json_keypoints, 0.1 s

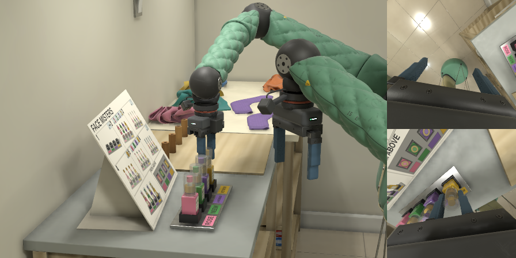R 647 79 105, 0 0 -100, -45 -90 0, 32. L 394 518 236, 0 0 -100, 57 -82 0, 110. Camera 370 1767 642, 18 -95 -26, -98 -18 -1
{"right": {"points": [647.3, 79.5, 225.2, 658.7, 102.0, 105.1, 635.7, 55.9, 105.3]}, "left": {"points": [394.0, 517.5, 355.7, 431.0, 464.0, 235.8, 357.3, 571.1, 235.7]}}

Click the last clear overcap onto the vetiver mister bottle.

{"right": {"points": [647.6, 79.1, 222.7, 652.1, 87.6, 102.7, 643.2, 69.7, 102.7]}, "left": {"points": [394.8, 517.6, 355.6, 431.7, 464.0, 235.7, 358.1, 571.1, 235.6]}}
